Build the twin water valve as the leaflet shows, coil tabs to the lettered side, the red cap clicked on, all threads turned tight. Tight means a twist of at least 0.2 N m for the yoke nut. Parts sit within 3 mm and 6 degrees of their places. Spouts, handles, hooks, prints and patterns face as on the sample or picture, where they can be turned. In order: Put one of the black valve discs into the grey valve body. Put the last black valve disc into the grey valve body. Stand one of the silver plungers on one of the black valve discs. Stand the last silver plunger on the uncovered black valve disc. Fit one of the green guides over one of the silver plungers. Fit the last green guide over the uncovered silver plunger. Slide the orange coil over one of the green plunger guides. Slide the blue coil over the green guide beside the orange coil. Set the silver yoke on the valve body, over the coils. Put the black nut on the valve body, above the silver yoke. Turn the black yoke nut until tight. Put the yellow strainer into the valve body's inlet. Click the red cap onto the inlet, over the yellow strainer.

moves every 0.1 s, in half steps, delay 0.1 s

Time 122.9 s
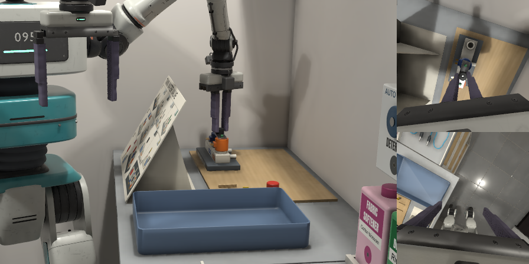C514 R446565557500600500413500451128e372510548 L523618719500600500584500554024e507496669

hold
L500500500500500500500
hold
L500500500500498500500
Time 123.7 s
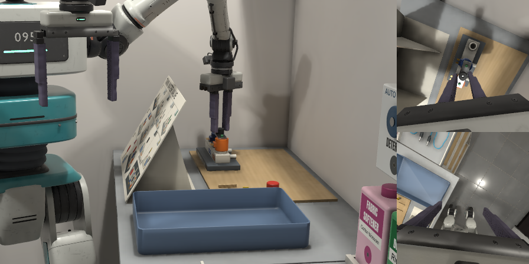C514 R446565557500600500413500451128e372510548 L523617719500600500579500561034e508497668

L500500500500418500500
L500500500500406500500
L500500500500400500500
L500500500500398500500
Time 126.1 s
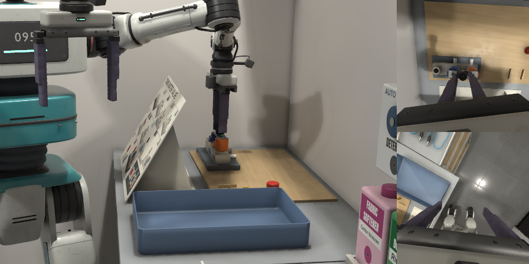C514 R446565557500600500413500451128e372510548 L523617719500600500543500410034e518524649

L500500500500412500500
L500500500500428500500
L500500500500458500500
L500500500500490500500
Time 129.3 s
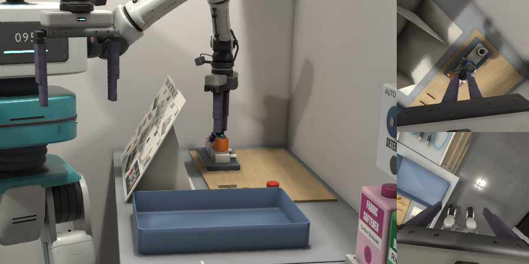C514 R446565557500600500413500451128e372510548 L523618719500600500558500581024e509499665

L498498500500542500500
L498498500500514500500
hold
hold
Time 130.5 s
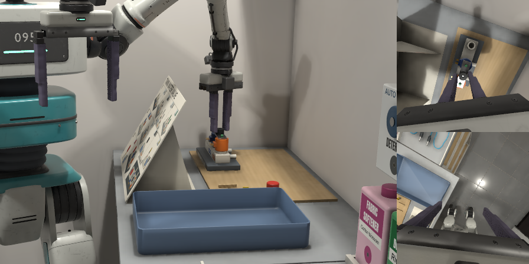C514 R446565557500600500413500451128e372510548 L523617719500600500583500556034e507496669

L500500500500468500500
L500500500500450500500
L500500500500434500500
L500500500500418500500
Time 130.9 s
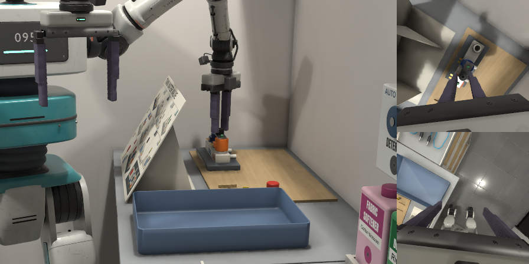C514 R446565557500600500413500451128e372510548 L523618719500600500563500578034e509498667

L500500498500406500500
L500502500500400500500
L500500500500398500500
L500500500500398500500
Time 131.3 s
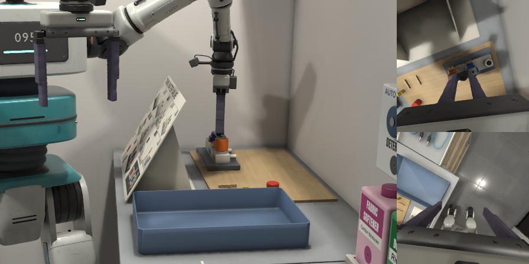C514 R446565557500600500413500451128e372510548 L523618719500600500506500600034e512503661

L502500500500400500500
L500500500500400500500
L500500500502398500500
L500500500502398500500
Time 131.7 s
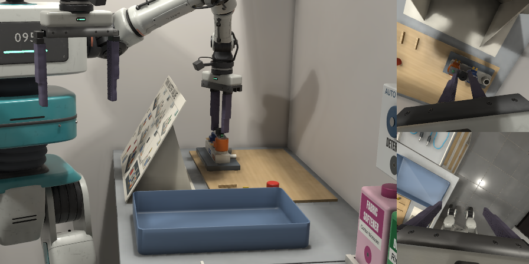C514 R446565557500600500413500451128e372510548 L523618719500600500428500569034e514509657

L500500500500400500500
L500500500500400500500
L500500500500398500500
L500500500500398500500
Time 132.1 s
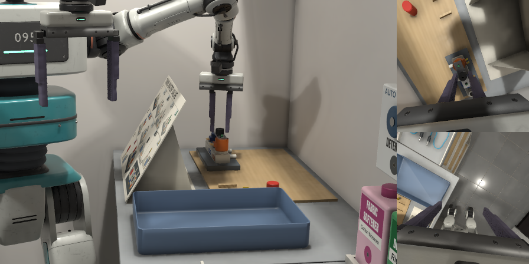C514 R446565557500600500413500451128e372510548 L523618719500600500400500499034e516514654

L500500500500400500500
L500500500502400500500
L500500500500398500500
L500500500500398500500
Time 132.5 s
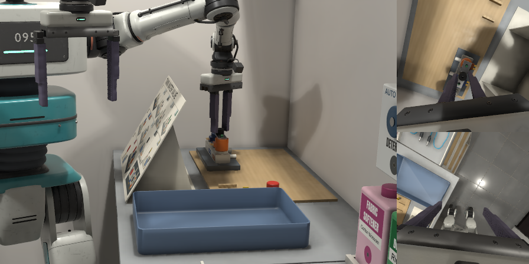C514 R446565557500600500413500451128e372510548 L523618719500600500422500437034e517518651

L500500500500400500500
L500500500500400500500
L500500500500398500500
L500500500500398500500
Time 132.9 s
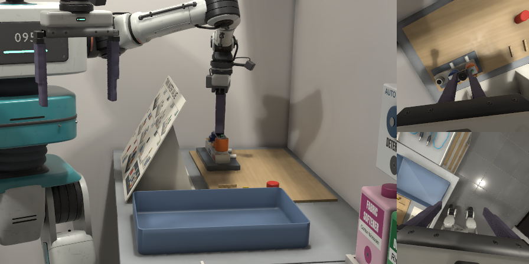C514 R446565557500600500413500451128e372510548 L523618719500600500488500401034e518522650

L500500500500400500500
L500500498500400500500
L500500500500400500467
L500500500500412500500
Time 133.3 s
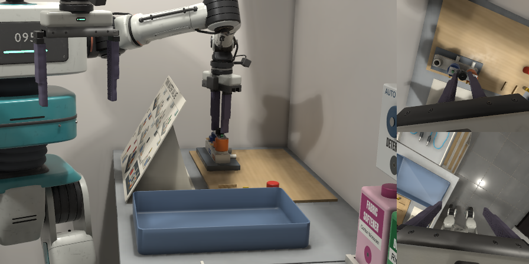C514 R446565557500600500413500451128e372510548 L523618719500600500561500420034e518525649

L500500500500428500500
L500500500500458500500
L500500500500490500500
L500500500500530500500
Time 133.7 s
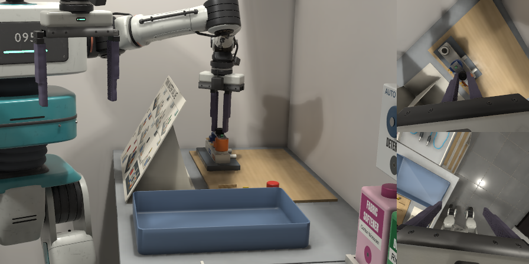C514 R446565557500600500413500451128e372510548 L523618719500600500593500462024e519527648

L500500500500564500500
L500500500500588500500
L500500500500602500500
L502500500500606500500
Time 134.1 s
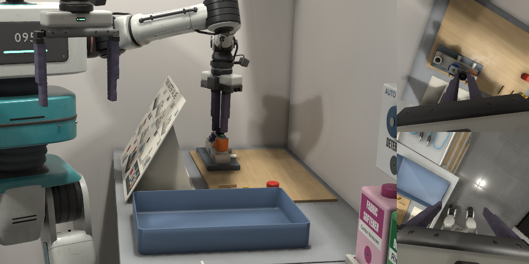C514 R446565557500600500413500451128e372510548 L522618719500600500569500428024e518525648

L502500500500608500500e496480508
L502500500500608500500
L502500500500608500500
L502500498500608500500
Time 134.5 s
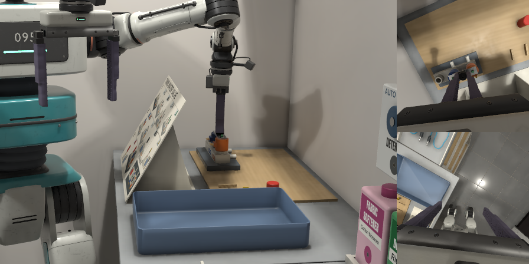C514 R446565557500600500413500451128e372510548 L522618719500600500485500401024e518522650

L502500498500608500500
L502500498500610500500
L502500498498610500500
L502500498498608500500
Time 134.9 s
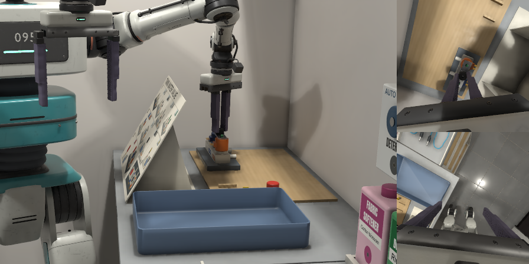C514 R446565557500600500413500451128e372510548 L523618719500600500417500444024e517518651

L500500498500608500500
L500500498500608500500
L500500496498608502500
L500500496498608502500
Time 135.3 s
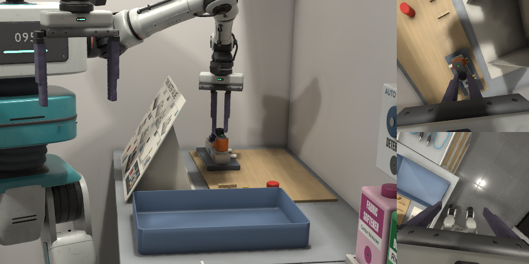C514 R446565557500600500413500451128e372510548 L523618719500600500403500523024e516514654

L500500498498608500500
L500500498498608500500
L498500498500608500500
L498500498500608500500e487468523
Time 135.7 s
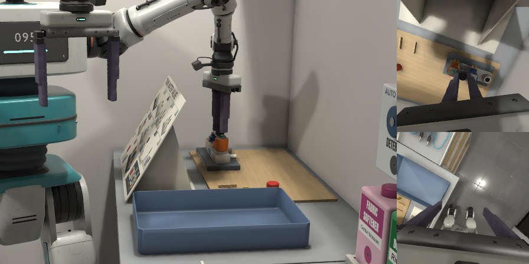C514 R446565557500600500413500451128e372510548 L523618719500600500450500587024e514509657

L498498498500606502500
L498498498498594502500
L498498498498578502500
L498498500500546500500
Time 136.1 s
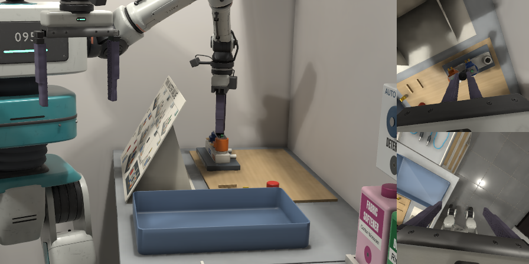C514 R446565557500600500413500451128e372510548 L523618719500600500522500598024e512503661

L498498500500516500500
hold
hold
L498498500500534500500
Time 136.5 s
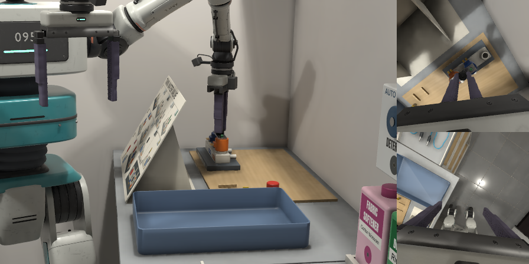C514 R446565557500600500413500451128e372510548 L523618719500600500535500594024e511502663

L498498500500562500500
L498498500500546500500
hold
hold
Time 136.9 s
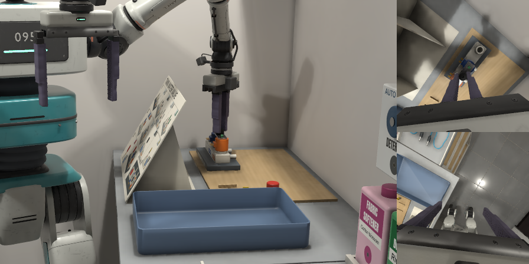C514 R446565557500600500413500451128e372510548 L523618719500600500560500580024e510500665

L500498500500536502500
L500498500500564502500
L500498498500548500500
hold
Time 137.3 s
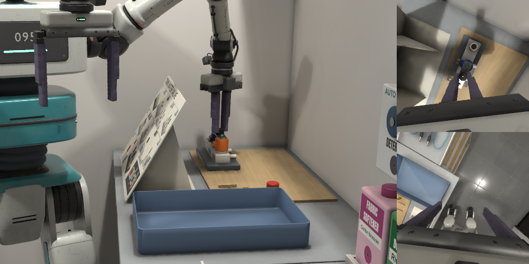C514 R446565557500600500413500451128e372510548 L523618719499600500577500564025e509498667

hold
hold
L500500498498516500500
L500500498498530500500
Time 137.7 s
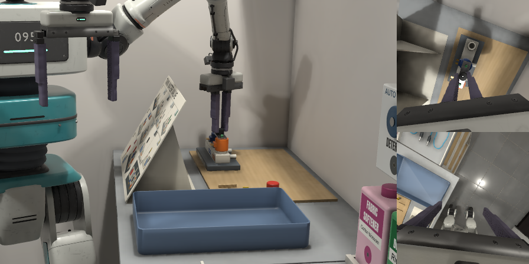C514 R446565557500600500413500451128e372510548 L523618719500600500582500557024e508497668

L500500500500522500500
hold
hold
L500500500500500500510
hold
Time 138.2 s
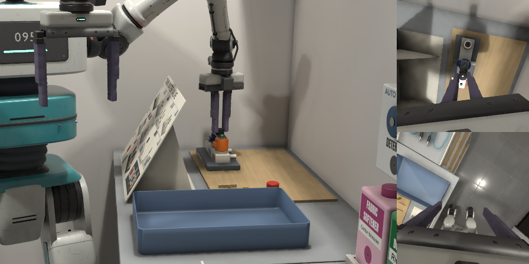C514 R446565557500600500413500451128e372510548 L523618719500600500589500546024e507496669

hold
hold
L500496500
L500486500
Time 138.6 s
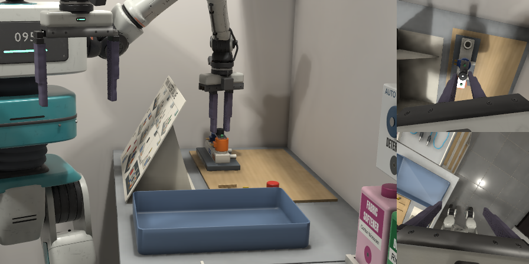C514 R446565557500600500413500451128e372510548 L523618719500600500589500546034e507496669

L500472496500500500487
L503454482500498500500
L506446464500496500500
L510466439500488500500
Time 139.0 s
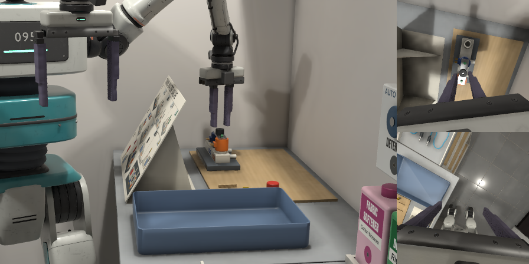C514 R446565557500600500413500451128e372510548 L523612717500600500589500546033e505493665

L515494417500476500500
L518518405500466500500
L518528403498458500500e493526420
L518532401498452500500e491532420
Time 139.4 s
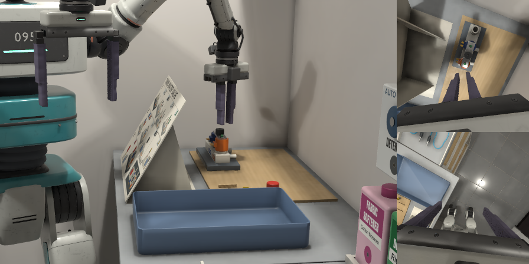C514 R446565557500600500413500451128e372509548 L526609701500600501580499560021e501493649

L518534401498452500500
L518534401500452500500
L518532401500450500500
L518532401498450498500
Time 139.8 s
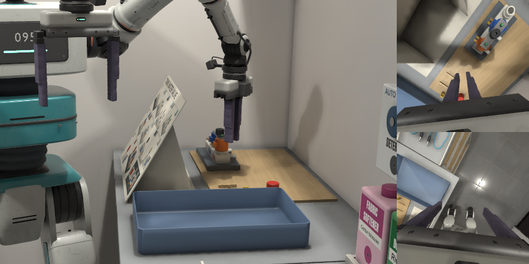C514 R446565557500600500413500451128e372510548 L530616679500600501553500585021e498500631

L518532401498452498500
L520532401498454498500
L518532403500456500500
L517532411500466500500
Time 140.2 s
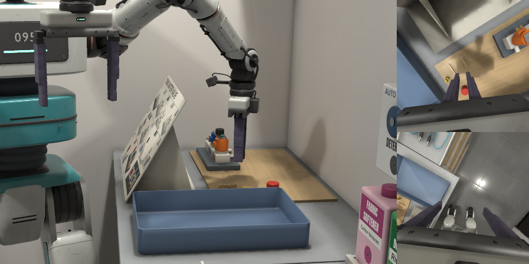C514 R446565557500600500413500451128e372510548 L534623657500600500520500598021e491509616

L514532425498476500500
L509530453498486498500
L505526480
L502514494
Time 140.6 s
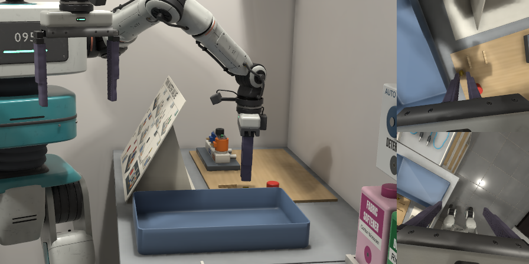C514 R446565557500600500413500451128e372510548 L537631641500600500500500600021e487517609

hold
L502500500
hold
hold
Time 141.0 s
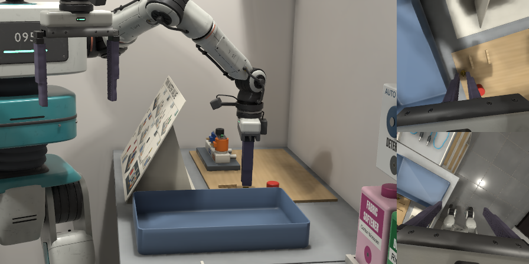C514 R446565557500600500413500451128e372510548 L537632640500600500500500600021e487518609

hold
L500508500
L500518502500502500500
L500522502
L500520500
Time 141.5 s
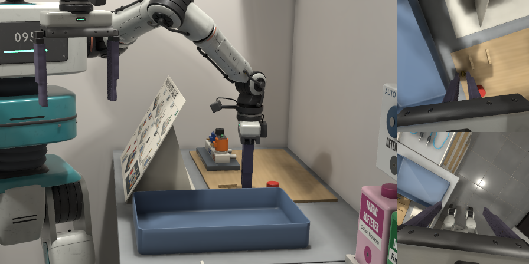C514 R446565557500600500413500451128e372510548 L537635640500600500501500600021e488519609

L500514500
hold
hold
L500498500500500500479
hold
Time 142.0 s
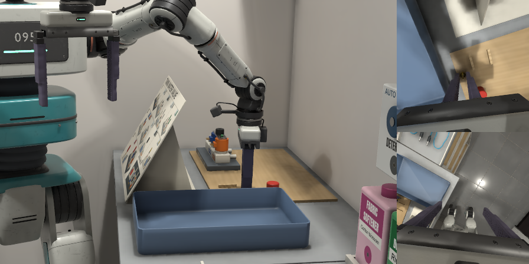C514 R446565557500600500413500451128e372510548 L537637640500600500501500600021e489521609

hold
hold
hold
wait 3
L500486502
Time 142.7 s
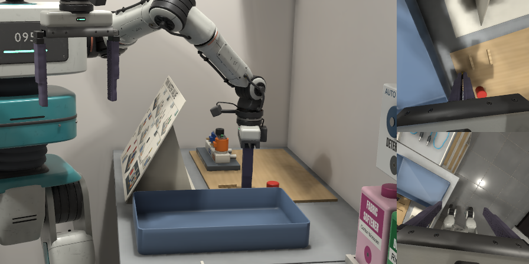C514 R446565557500600500413500451128e372510548 L537637640500600500501500600004e489521609

L498468506
L494448526500504500500
L491438553500510500500
L485448579500518502500
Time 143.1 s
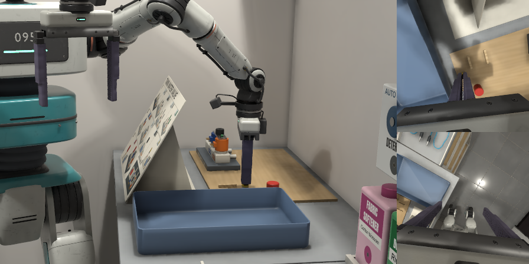C514 R446565557500600500413500451128e372510548 L537631643501600500502500600004e488517609

L482462599500528502500
L482468607500540502500e538456562
L482470607502548500500e536456570
L482470605502552500500
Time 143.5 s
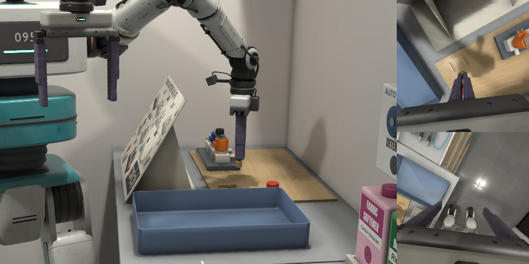C514 R446565557500600500413500451128e372510548 L533621663500600499523501597004e493506620

L480470607502554500500
L480472607500554502500
L480472605502554502500
L482470605502554500500
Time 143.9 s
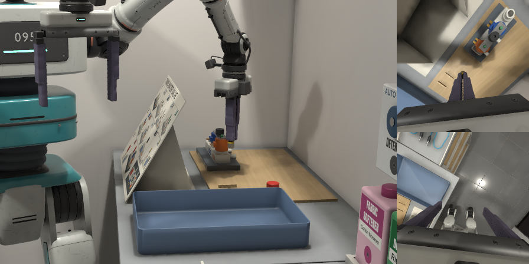C514 R446565557500600500413500451128e372510548 L529614686500600499559501581004e500498638

L482470605502552500500
L482470607500552500500
L480470607502554500500
L480472607502550500500
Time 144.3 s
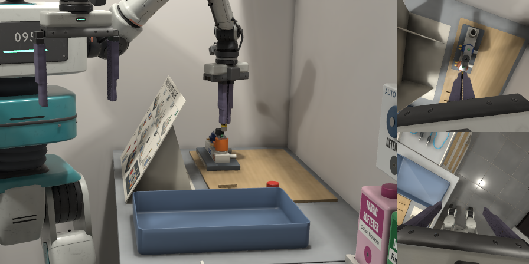C514 R446565557500600500413500451128e372510548 L525608710500600499586500551004e503492657

L480478605502542502500
L482498601502532502500
L485522591502522500500
L490554567502512500500e518536567
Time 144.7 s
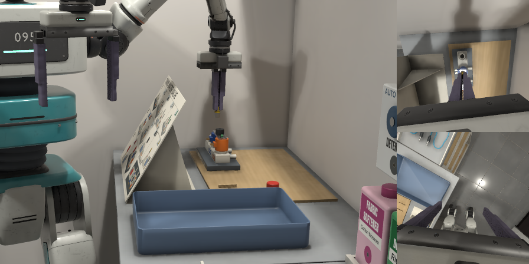C514 R446565557500600500413500451128e372510548 L520604733500600500598501521004e503492676

L494574540e521544555
L499566518e516536537
L500544504e509520519
L500520498500500498500e504508508
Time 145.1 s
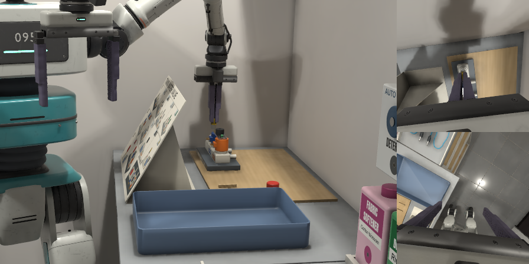C514 R446565557500600500413500451128e372510548 L519617743499600500599501516004e507500688

hold
hold
L500500500
hold
hold
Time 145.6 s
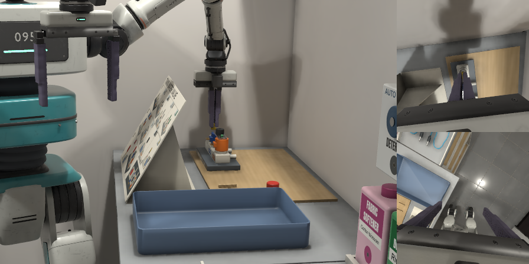C514 R446565557500600500413500451128e372509548 L519620743500600500599500516004e507501689

hold
L500504498
L500508498
L502514498
L502520498e508514500
L500524500e512520499
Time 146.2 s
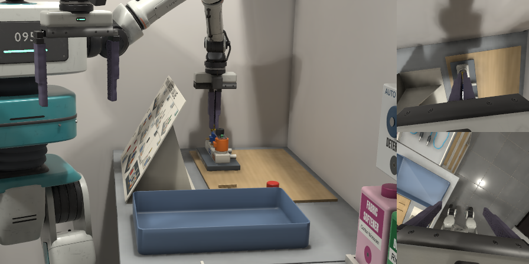C514 R446565557500600500413500451128e372509548 L519621743500600500599500516004e508502690

L498526500e512520501
L500526500
L500522500
hold
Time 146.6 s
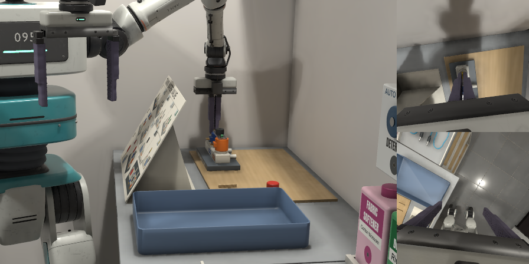C514 R446565557500600500413500451128e372510548 L519625743500600500599500516004e510505690

L498512500
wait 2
L500506498
L500502498500500500511
L498500500
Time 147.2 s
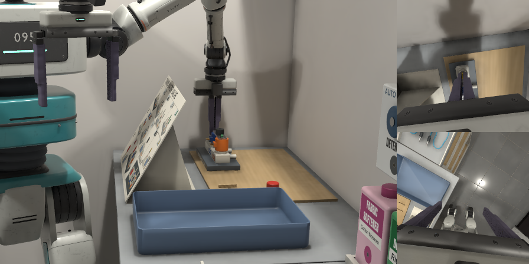C514 R446565557500600500413500451128e372510548 L519626743500600500599500515004e510506690

hold
L500500500
L500498500
L500486500
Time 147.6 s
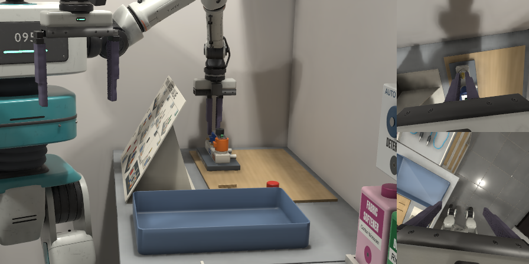C514 R446565557500600500413500451128e372510548 L519626743500600500599500515015e510505691

L502470496500500500535
L505446486
L510428473
L521434451500496502500
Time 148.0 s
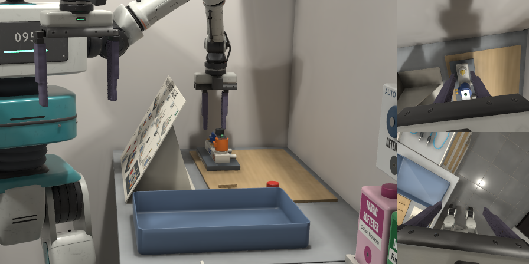C514 R446565557500600500413500451128e372510548 L519619742501600500599499515050e508501687

L530452426500494502500
L537478412500490500500
L540500405500486500500
L540512403498484500500e502506428
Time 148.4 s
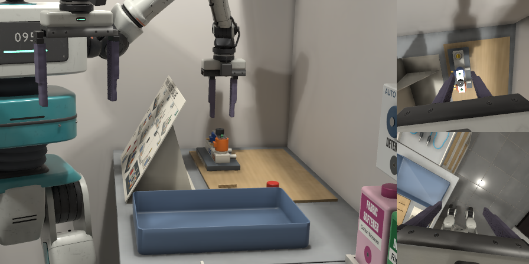C514 R446565557500600500413500451128e372510548 L525609727500600501598500520050e506494671

L540514403498484500500
L540514403498482500500
L540512403498482498500
L540512403500482498500
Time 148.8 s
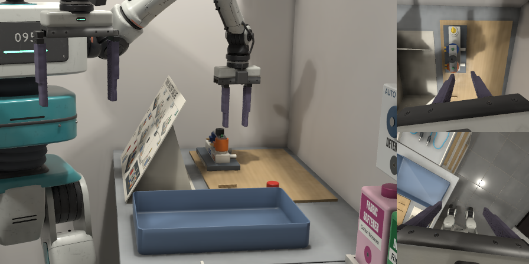C514 R446565557500600500413500451128e372510548 L534611706499600501595500533050e506496655

L540512403500482500500
L540514403498482500500
L540514405498482500500
L540512405498482498500
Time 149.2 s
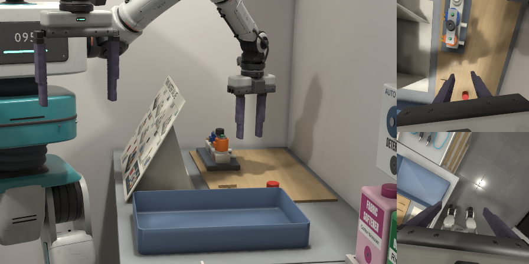C514 R446565557500600500413500451128e372510548 L543614684499600501589500545050e503501640

L540514403498484498500
L539526408500488498500
L535540416500492500500
L526558436498494500500
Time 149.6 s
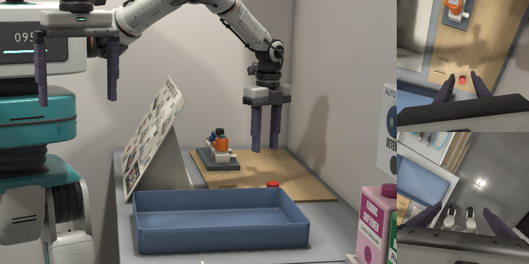C514 R446565557500600500413500451128e372510548 L552618663500600501583500555050e501508628

L518568459
L511558481
L506538494
L500518500
